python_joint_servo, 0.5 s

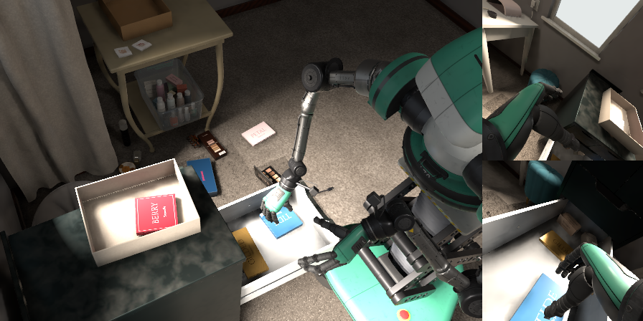R joints 40 63 -98 83 115 19 -33, 343 -325 98, -1 10 -99, 98 22 1, 56, tips 15 -20 118, 21 51 125, 4 51 126, -12 52 122, -28 61 110. L joints 21 14 -38 139 -13 -82 109, 480 -2 560, 50 -72 -48, -75 -64 19, 96, tips 15 12 123, 21 -106 124, 4 -106 125, -13 -107 122, -28 -104 102. Torso joints 157. Camera 940 447 1641, -31 -54 -78, -88 47 2
right.servo_j([0.698, 1.099, -1.703, 1.457, 2.011, 0.338, -0.584])
right.gripper.move(0.056)
right.move_thumb(0.015, -0.020, 0.118)
right.move_index(0.021, 0.051, 0.125)
right.move_middle(0.004, 0.051, 0.126)
right.move_ring(-0.012, 0.052, 0.122)
right.move_little(-0.028, 0.061, 0.110)
left.servo_j([0.364, 0.241, -0.667, 2.431, -0.229, -1.438, 1.895])
left.gripper.move(0.096)
left.move_thumb(0.015, 0.012, 0.123)
left.move_index(0.021, -0.106, 0.124)
left.move_middle(0.004, -0.106, 0.125)
left.move_ring(-0.013, -0.107, 0.122)
left.move_little(-0.028, -0.104, 0.102)
torso.move(0.157)

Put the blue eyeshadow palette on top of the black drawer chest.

right.servo_j([0.564, 1.067, -1.687, 1.351, 1.890, 0.469, -0.373])
right.gripper.move(0.096)
right.move_thumb(0.015, -0.021, 0.118)
right.move_index(0.021, 0.115, 0.119)
right.move_middle(0.004, 0.114, 0.120)
right.move_ring(-0.012, 0.114, 0.117)
right.move_little(-0.027, 0.109, 0.099)
